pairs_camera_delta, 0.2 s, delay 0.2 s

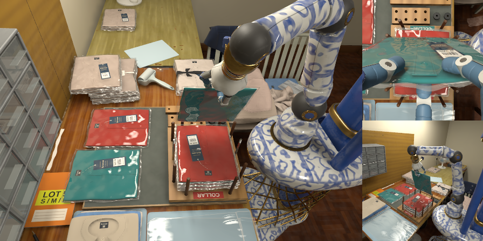R 109 -81 685, -7 24 97, 88 47 -5, 31, tips 0 -32 147, 27 18 146, -4 4 142. Base. Camera 856, 5 -67 -74

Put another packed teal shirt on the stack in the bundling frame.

position x=-7 y=+27 z=+68 rotation rx=+2.0 ry=+0.1 rz=-0.5 grip=-15 thumb thumb_x=+0 thumb_y=+4 thumb_z=-2 index index_x=-16 index_y=+3 index_z=-5 middle middle_x=+17 middle_y=-8 middle_z=-12
